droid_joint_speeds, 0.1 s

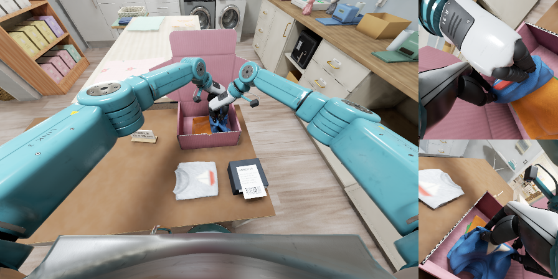R joints 78 15 -75 54 105 -69 -65, 559 -34 919, -1 3 -100, -9 100 3, 0, tips 15 37 125, 16 54 126, 7 45 63. L joints 87 -3 -90 33 98 -48 -50, 655 -26 927, 24 13 -96, -26 96 6, 0, tips 15 -34 125, 17 -52 126, 7 -45 63. Torso joints 319. Base. Head 0 54. Camera 137 0 1364, 58 0 -81, 0 -100 0

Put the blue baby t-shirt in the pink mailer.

[0.05, -0.17, -0.32, -0.29, 0.39, 0.23, -0.23, 1.00, 0.000, 0.000, 0.000, 0.000, 0.000, 0.000, 0.000, 0.000, 0.000, -0.06, 0.06, -0.04, -0.02, -0.02, -0.03, -0.07, 1.00, 0.000, 0.000, 0.000, 0.000, 0.000, 0.000, 0.000, 0.000, 0.000, 0.003, 0.000, 0.000, 0.00, 0.00, 0.00]
